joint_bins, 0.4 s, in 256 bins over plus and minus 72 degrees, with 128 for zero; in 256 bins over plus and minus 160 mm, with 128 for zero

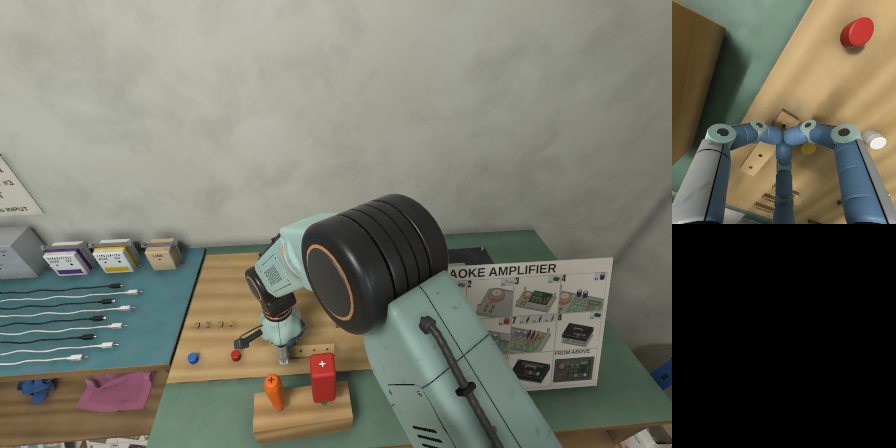R joints -35 48 90 -6 38 32, 444 320 41, 0 0 -100, 99 12 0, 3, tips 0 -10 133, 8 4 132, -9 5 133. Torso joints 301. Base. Camera 55 209 762, 75 -1 -66, -2 -100 0

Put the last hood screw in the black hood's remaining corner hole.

129 123 128 129 133 126 0 128 129 128 129 128 129 129 128 128 128 128 128 128
